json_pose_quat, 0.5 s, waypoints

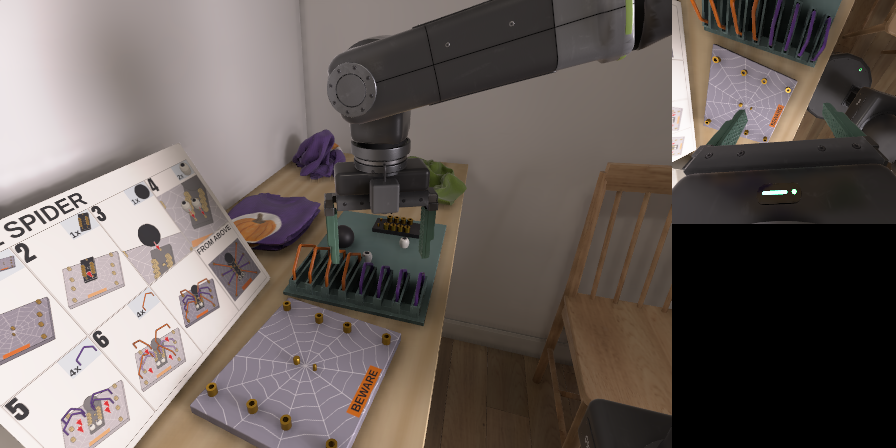R 486 -80 176, -3 0 -100, -93 -37 2, 110. Base. Camera 392 351 459, 30 -82 -48, -94 -33 -2
{"arm": {"position": [0.486, -0.080, 0.176], "rotation": [0.006, 0.826, -0.563, -0.012], "gripper": 0.110}, "base": [0.000, 0.000, 0.000]}

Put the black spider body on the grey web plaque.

{"arm": {"position": [0.516, -0.182, 0.164], "rotation": [0.006, 0.596, -0.803, -0.008], "gripper": 0.080}}
